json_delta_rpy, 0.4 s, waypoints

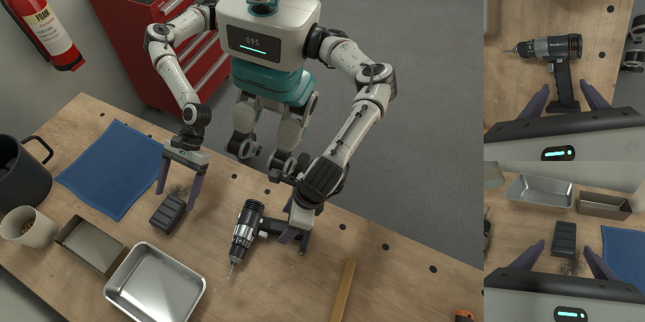R 698 29 51, 71 -1 -71, 0 -100 1, 101. L 620 349 57, 13 -18 -97, -96 -27 -8, 79. Camera 883 420 804, -44 -31 -84, -49 87 -7

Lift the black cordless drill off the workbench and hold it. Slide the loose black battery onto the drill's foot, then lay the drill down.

{"right": {"position": {"x": 23.2, "y": 0.1, "z": -23.4}, "rotation": {"roll": 0.1, "pitch": -0.2, "yaw": 0.0}}, "left": {"position": {"x": 4.9, "y": -6.0, "z": -32.2}, "rotation": {"roll": -0.1, "pitch": -0.1, "yaw": 0.0}}}
